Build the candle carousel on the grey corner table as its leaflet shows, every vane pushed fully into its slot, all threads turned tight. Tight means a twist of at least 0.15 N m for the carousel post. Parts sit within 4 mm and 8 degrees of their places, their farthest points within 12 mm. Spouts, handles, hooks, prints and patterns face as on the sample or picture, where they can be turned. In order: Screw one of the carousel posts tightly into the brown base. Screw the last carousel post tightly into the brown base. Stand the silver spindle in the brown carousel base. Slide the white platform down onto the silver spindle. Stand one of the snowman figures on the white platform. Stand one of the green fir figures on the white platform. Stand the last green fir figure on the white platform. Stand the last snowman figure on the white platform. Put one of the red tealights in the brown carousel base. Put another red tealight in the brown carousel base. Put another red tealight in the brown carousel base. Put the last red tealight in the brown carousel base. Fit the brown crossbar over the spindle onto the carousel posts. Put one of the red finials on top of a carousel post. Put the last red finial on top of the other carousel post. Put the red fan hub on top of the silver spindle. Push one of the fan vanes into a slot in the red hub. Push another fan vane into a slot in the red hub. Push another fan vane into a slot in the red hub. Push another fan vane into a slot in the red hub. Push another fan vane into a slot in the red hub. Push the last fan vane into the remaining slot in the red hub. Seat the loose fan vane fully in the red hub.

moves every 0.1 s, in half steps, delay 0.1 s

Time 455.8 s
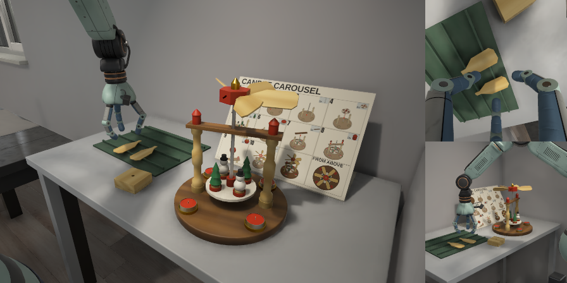C524 R430577447501600500400501500062t500461646i534520647m466520647e430465380

R482548523
R498528506
hold
R502500500
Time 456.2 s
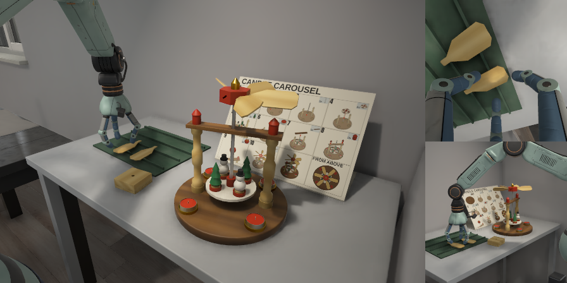C524 R426586452500600500400500501062t500461646i534520647m466520647e429471383

hold
hold
R500502500
R500516502
R500530502
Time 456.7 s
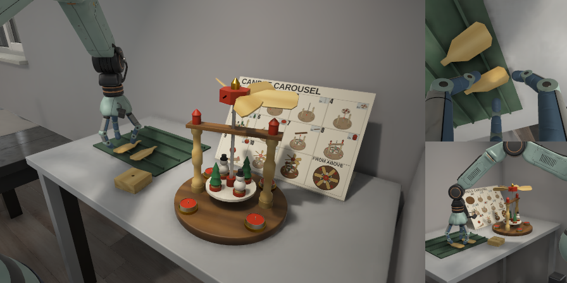C524 R426587452500600501400500501062t500461646i534520647m466520647e429472383

R500532502
R500526500
R500520498
R500514500
